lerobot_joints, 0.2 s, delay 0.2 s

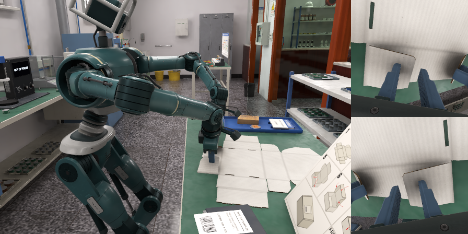R joints 92 42 -112 98 -75 50 -130, 470 -111 47, 2 41 -91, -4 -91 -41, 30. L joints 93 24 -113 89 110 -48 52, 476 11 46, -4 -41 -91, -4 -91 41, 30. Torso joints 362. Base. Camera 509 -1020 478, -18 94 -30, 98 18 -2
{"right_j1.pos": 92.5, "right_j2.pos": 41.5, "right_j3.pos": -111.8, "right_j4.pos": 98.1, "right_j5.pos": -74.6, "right_j6.pos": 49.7, "right_j7.pos": -129.6, "right_grip.pos": 28, "left_j1.pos": 93.3, "left_j2.pos": 23.7, "left_j3.pos": -113.3, "left_j4.pos": 88.5, "left_j5.pos": 110.5, "left_j6.pos": -48.4, "left_j7.pos": 51.8, "left_grip.pos": 27, "t1.pos": 362.1, "forward.pos": 0.0, "left.pos": 0.0, "turn_left.pos": 0.0}

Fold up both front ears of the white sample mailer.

{"right_j1.pos": 90.0, "right_j2.pos": 41.1, "right_j3.pos": -111.9, "right_j4.pos": 96.8, "right_j5.pos": -75.3, "right_j6.pos": 47.8, "right_j7.pos": -130.7, "right_grip.pos": 28, "left_j1.pos": 90.8, "left_j2.pos": 23.5, "left_j3.pos": -113.3, "left_j4.pos": 87.4, "left_j5.pos": 109.6, "left_j6.pos": -46.8, "left_j7.pos": 50.7, "left_grip.pos": 27, "t1.pos": 362.0, "forward.pos": -0.1, "left.pos": -0.1, "turn_left.pos": 0.0}
